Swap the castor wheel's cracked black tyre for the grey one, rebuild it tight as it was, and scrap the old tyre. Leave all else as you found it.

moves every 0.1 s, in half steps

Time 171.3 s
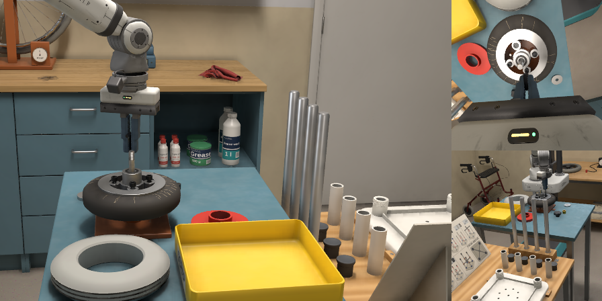C518 R456599545499600500400499498005e392498492

R500498502500380498500
R500500500502382500500
R500500500502382500500
R500500500502382500500
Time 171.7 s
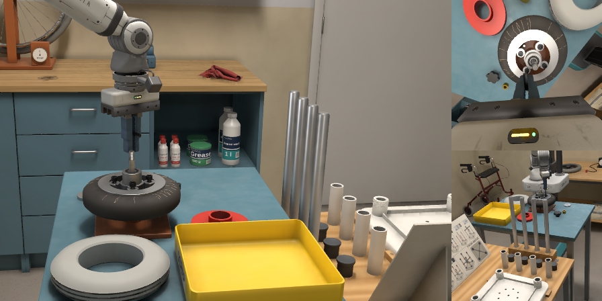C518 R456599545499600500435500424005e392498492

R500498502500380498500
R500498502500380498500
R500498502500380500500
R500498500502388500500
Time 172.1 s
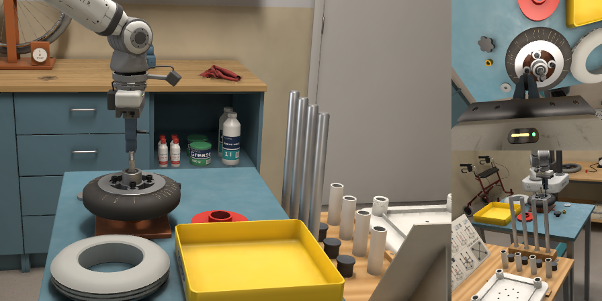C518 R456599545500600500515500401005e392498493

R500492500502428500500
R500486500500480500500
R500486500500544500500
R500494500500594500500
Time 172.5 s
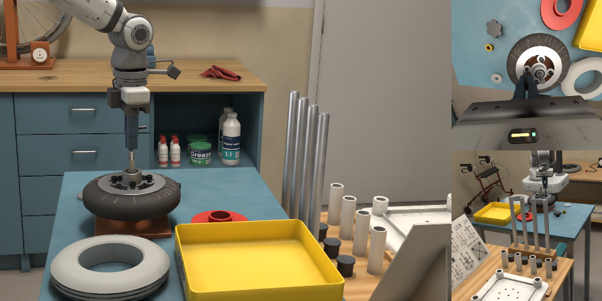C518 R456597545500600500533500406005e392497492

R500500498500618500500
R500502500500622500500
R498500500500622500500
R498498500500624500500
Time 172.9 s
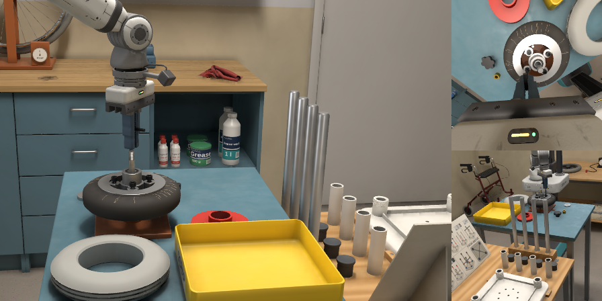C518 R456597545500600500451500413005e392497492

R498500498500624502500
R500500498500624502500
R500500498500622502500
R500500500500622500500
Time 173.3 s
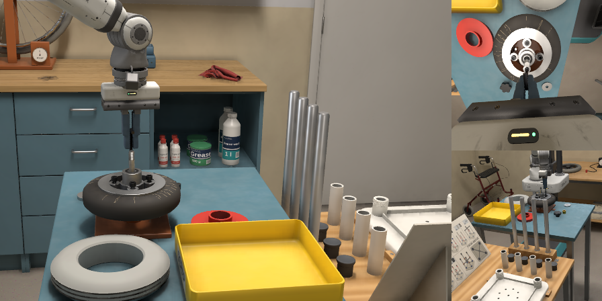C518 R456597545500600500402500482006e392497492

R498500500500624500500
R498500500500624500500
R498498500500624502500
R500500500500624502500
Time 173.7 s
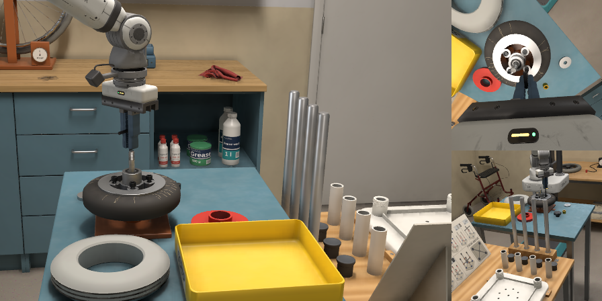C518 R456597545500600500417500556005e391497492

R500500500500624502500
R500500500500624500500
R500500502500624500500
R500500502500622500500
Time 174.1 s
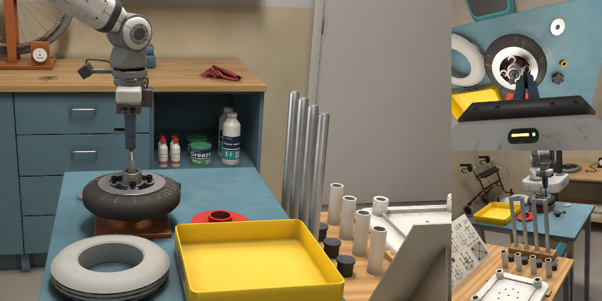C518 R456597545500600500501500600005e392497492

R500500502500622500500
R500500500502624500500
R500500500502624500500
R500500500502624500500
